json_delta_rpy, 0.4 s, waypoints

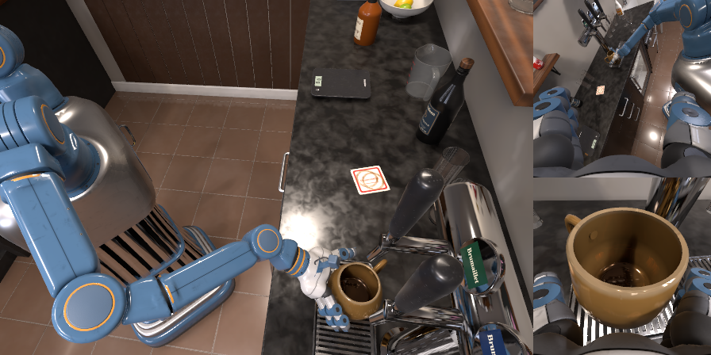R 400 -676 1014, 50 -71 -50, -81 -58 0, 115, tips 0 -82 109, 15 80 111, -15 79 112. L 389 64 1504, -10 -84 -54, -85 35 -38, 115, tips 0 72 116, 15 -71 117, -15 -71 117. Camera 177 -756 1715, 30 50 -81, 80 -59 -6

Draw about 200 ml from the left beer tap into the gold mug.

{"right": {"position": {"x": -42.6, "y": 58.8, "z": 42.5}, "thumb": {"thumb_x": 0.0, "thumb_y": 1.0, "thumb_z": 0.2}, "index": {"index_x": -0.3, "index_y": -0.4, "index_z": -0.4}, "middle": {"middle_x": 0.0, "middle_y": 1.0, "middle_z": -0.2}}, "left": {"position": {"x": -0.1, "y": 0.0, "z": 0.0}}}
